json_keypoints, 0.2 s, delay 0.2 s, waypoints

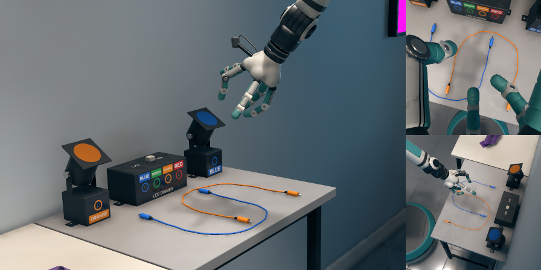R 609 -2 1123, 61 2 -79, -65 -56 -51, 58, tips 0 -45 147, 112 -37 129, 19 27 147, -19 27 147, -112 -37 129. Base. Camera 81 1408 1399, 40 -89 -23, -92 -40 -3
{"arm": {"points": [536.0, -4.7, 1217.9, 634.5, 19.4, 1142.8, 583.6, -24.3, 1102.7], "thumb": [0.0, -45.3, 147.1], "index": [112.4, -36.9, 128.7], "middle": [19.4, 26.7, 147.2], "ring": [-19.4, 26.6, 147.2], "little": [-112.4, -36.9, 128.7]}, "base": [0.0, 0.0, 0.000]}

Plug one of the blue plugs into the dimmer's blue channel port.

{"arm": {"points": [546.7, 8.9, 1209.8, 636.6, 24.1, 1127.6, 601.8, -3.8, 1100.8], "thumb": [0.0, -26.7, 146.5], "index": [112.4, -36.7, 128.6], "middle": [12.4, 16.7, 146.2], "ring": [-12.4, 16.6, 146.2], "little": [-112.4, -36.7, 128.6]}}
